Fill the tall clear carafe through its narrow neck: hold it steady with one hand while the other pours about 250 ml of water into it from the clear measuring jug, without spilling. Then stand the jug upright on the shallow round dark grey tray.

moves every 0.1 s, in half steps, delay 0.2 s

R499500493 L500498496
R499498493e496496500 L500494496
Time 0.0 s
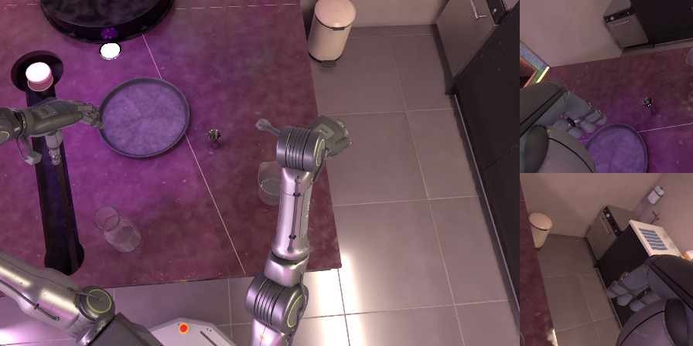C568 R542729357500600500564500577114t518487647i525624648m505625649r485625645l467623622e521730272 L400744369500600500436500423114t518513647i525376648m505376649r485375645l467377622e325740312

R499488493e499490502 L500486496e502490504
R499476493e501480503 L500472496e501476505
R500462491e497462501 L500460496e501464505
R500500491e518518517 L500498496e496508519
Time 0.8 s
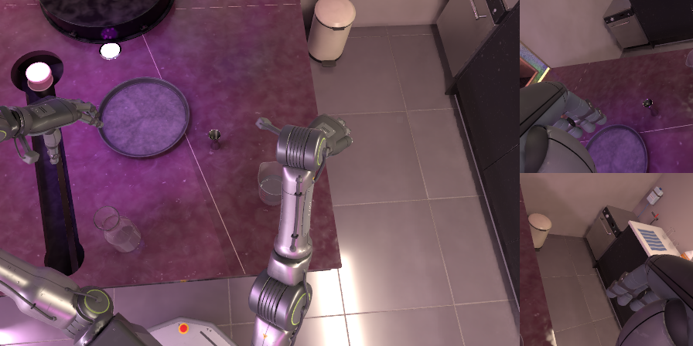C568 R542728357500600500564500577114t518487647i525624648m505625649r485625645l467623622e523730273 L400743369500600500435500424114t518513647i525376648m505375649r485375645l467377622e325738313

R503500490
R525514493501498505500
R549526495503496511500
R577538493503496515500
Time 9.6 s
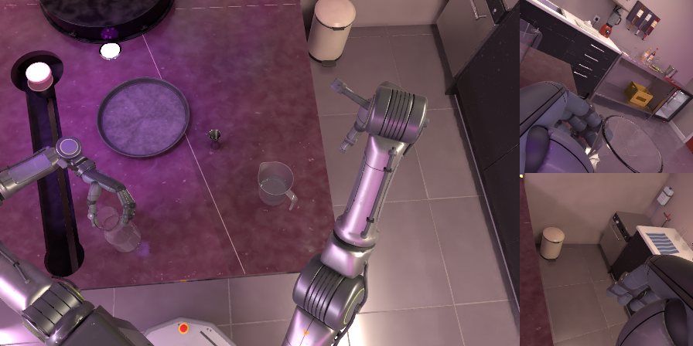C568 R563694357484599502560508580114t518487647i525624648m505625649r485625645l467623622e541695272 L404819338508537407400500492066t518487648i525404649m505403649r485402645l468401632e316785329

Lt500496500i500505500m500505500r499500500
Lt500496500i500505500m500505500r500499500
Lt500496500i500505500m500505500
Lt500496500i500505500m500505500
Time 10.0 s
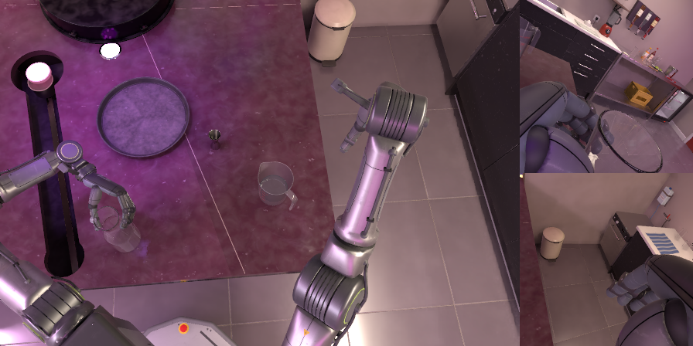C568 R563694357484599502560508580114t518487647i525624648m505625649r485625645l467623622e541695272 L404820337508537408400500492056t518483648i525410649m505408649r485406645l468396631e315786328

Lt500496500i500504500m499500500
Lt500501500i501500500m500501500
Lt501489499i500505499m500504499r500501500
Lt502477496i500511498m500508498r500503500l500499500
Lt503468492i499516496m500510497r500504500
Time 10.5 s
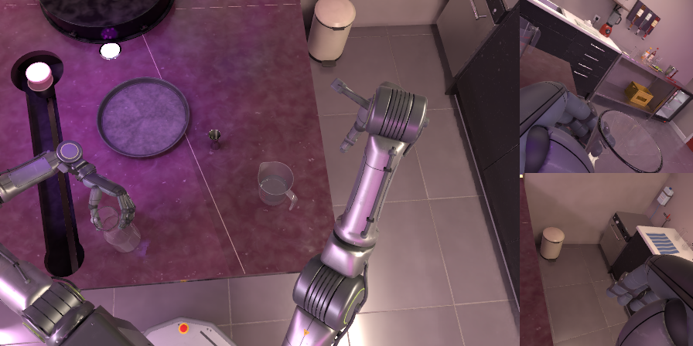C568 R563694357484599502560507580114t518487647i525624648m505625649r485625645l467623622e541695272 L404820337508537408400500492049t518480648i525414649m505411650r485404645l468394630e315786328

L500498496r500504500
Lt502469492i499517496m500512497r500504499l500501500
Lr500505499
hold
L499496497r500504500l500501500
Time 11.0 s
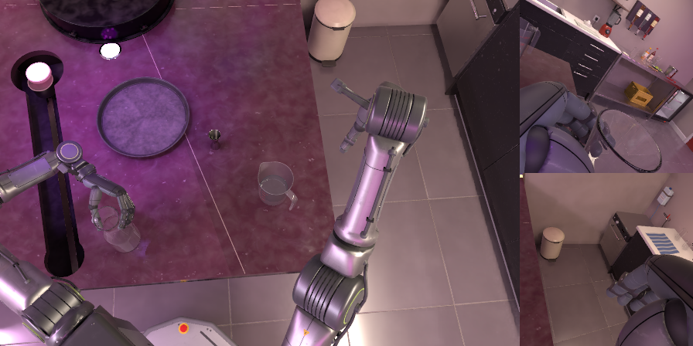C568 R563694357484599502560507580114t518487647i525624648m505625649r485625645l467623622e541695272 L404820337508537408400500492044t518476648i525416649m505412649r485406645l468394630e315786328

L499486497
L499474497
L500460496l500501500
L500454496
L500464496
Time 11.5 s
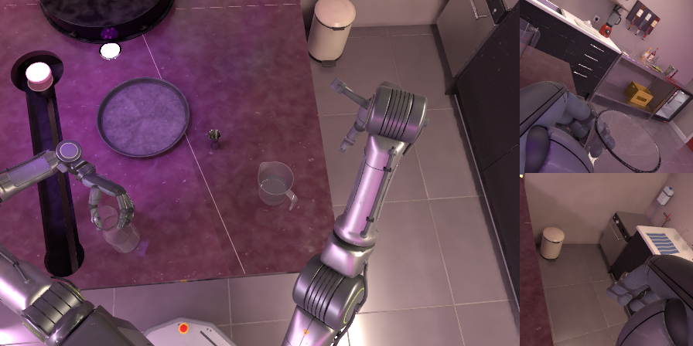C568 R563695357484599502560508580114t518487647i525624648m505625649r485625645l467623622e541695272 L404819337508537408400500492044t517476648i524417649m504413649r485407645l468396630e315784328

L502478497
hold
L499494497
hold
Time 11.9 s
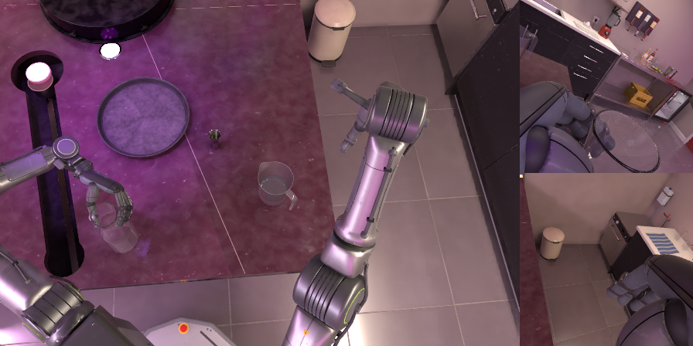C568 R563694357484599502560507580114t518487647i525624648m505625649r485625645l467623622e541695272 L404813337508538408400500492044t517476648i524417649m504413649r485407645l468397630e314776330

R502502492 L502494497
R519508488502500504500 L516490496
R544518484502500508500 L537484496
R576534479504500514500 L565484498
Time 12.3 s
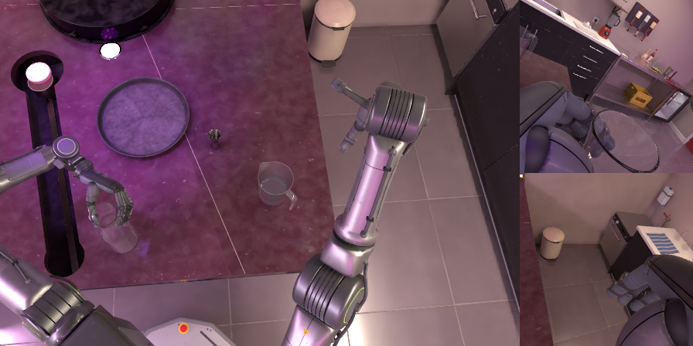C568 R563695357485599502560508580114t518487647i525624648m505625649r485625645l467623622e541695272 L404813337508537408400500492044t517476648i524417649m504413649r485407645l468397630e314775330

R600546474506498517500 L591486499
R609558470508498518500 L611488499
R611562467508498518500 L622488500
R605566465508498518500 L628490501
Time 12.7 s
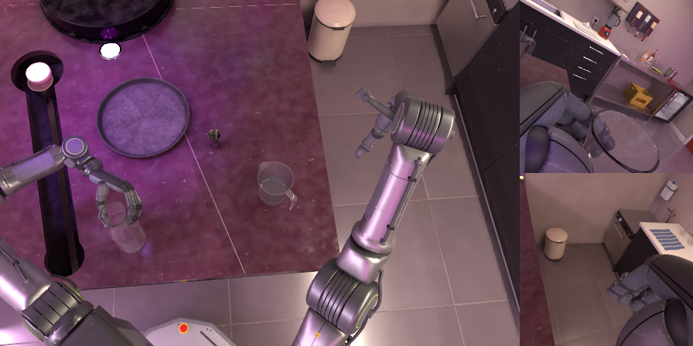C568 R571698356479598504559510580114t518487647i525624648m505625649r485625645l467623622e550700270 L412811337508537408400500492044t517476648i524417649m504413649r485407645l468397630e319786333

R600568462508496518500 L627492499501498498500
R593574461509496517500 L629494500
R592578460509496517500 L630494498
R587584460509498517500 L630494498
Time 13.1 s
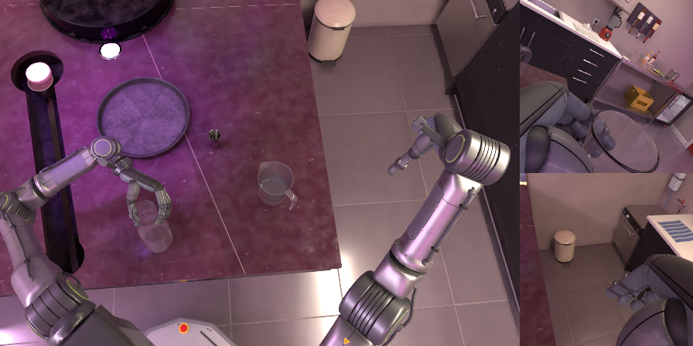C568 R593711351467594508556513582114t518487647i525624648m505625649r485625645l467623622e566711265 L437810338507537407400500492044t517476648i524417649m504413649r485407645l468397630e338810339

R584588458510496519500 L630494498
R577594458511496518500 L629494500
R569598459511496518500 L629496500
R560604458509496517500 L629496500
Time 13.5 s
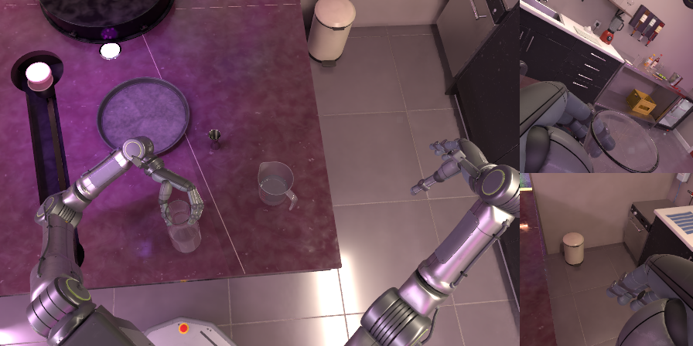C568 R609726345457589512553514584114t518487647i525624648m505625649r485625645l467623622e579724259 L460810338507537407400500492044t517476648i524417649m504413649r485407645l468397630e366827344

R553608459511494518500 L629496500
R543612460511494518500 L629498500
R536616461511494518500 L627498499
R525618464512494519500 L627500499
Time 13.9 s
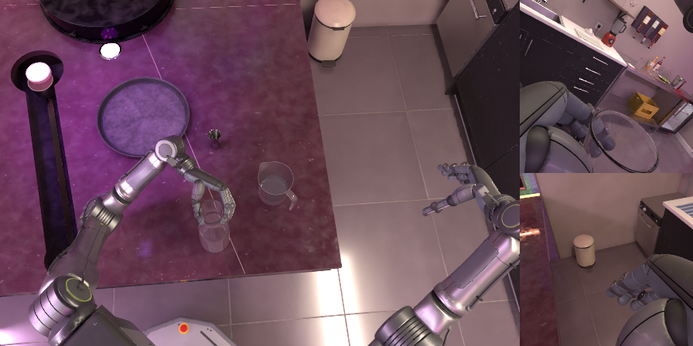C568 R621744339447583516548514586114t518487647i525624648m505625649r485625645l467623622e589740252 L484810339508537407400500492044t517476648i524417649m504413649r485407645l468397630e394835344

R516620468512492519500 L626500500
R505622471512492519500 L628502501
R495624472511492520500 L626504500
R484624475513492521500 L626506500
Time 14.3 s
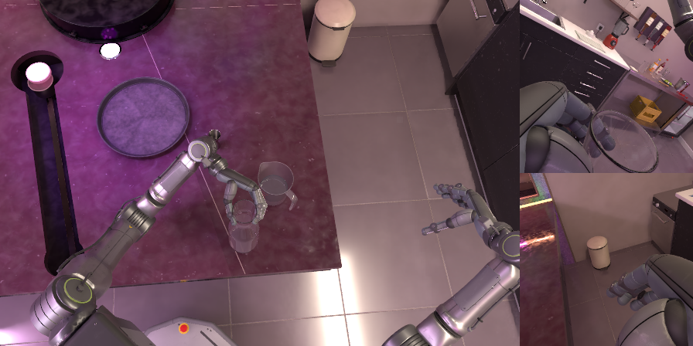C568 R626763334439577519544513589114t518487647i525624648m505625649r485625645l467623622e596758244 L504811339507537407400500492044t517476648i524417649m504413649r485407645l468397630e419835342

R475622479513492521500 L625508502
R465620480515492522500 L621510502
R457618482514492524500 L614512502
R449616485514492524500 L593512502
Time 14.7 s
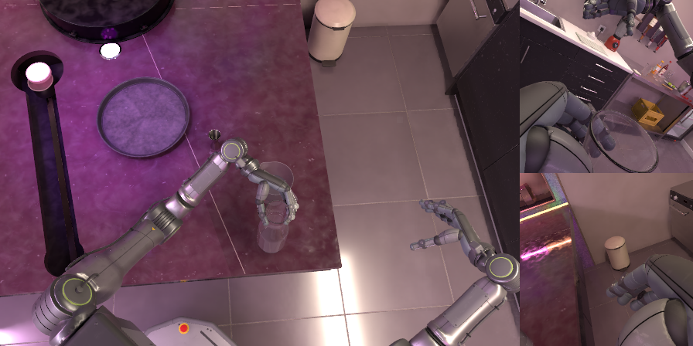C568 R625788329428566521537511592114t518487647i525624648m505625649r485625645l467623622e597777237 L531812340507537407400500492044t517476648i524417649m504413649r485407645l468397630e441829340

R442614488514494524500 L572512502
R433610487513494526500 L549514503
R428606489515496527500 L532514504
R421602489515496527500 L517512503
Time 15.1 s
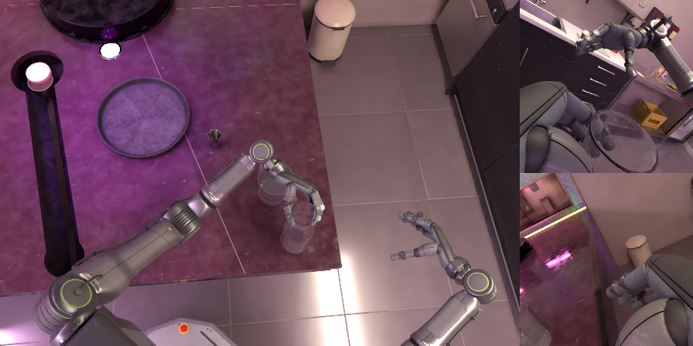C568 R617809327418552522531508595114t518487647i525624648m505625649r485625645l467623622e593796231 L550815340507537407400500493044t517476648i524417649m504413649r485407645l468397630e456821338

R421598489515498527500 L507510499501498498500
R429580492513498526500 L502506492
R444558493510498519500 L500502484
R465530496506500510500 L497498485
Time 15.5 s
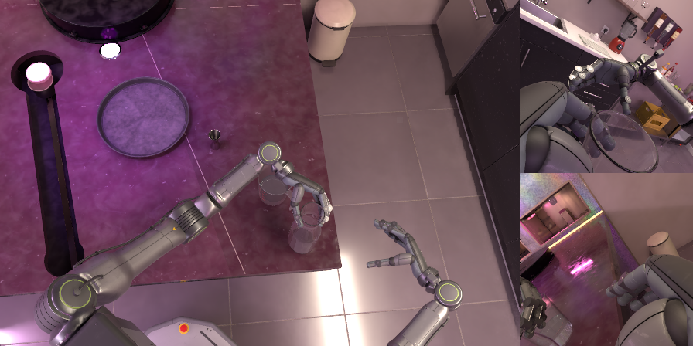C568 R603828325410536524527504596114t518487647i525624648m505625649r485625645l467623622e585813227 L555818340508537408400500492044t517476648i524417649m504413649r485407645l468397630e459819338

R481512496502500504500
hold
hold
hold
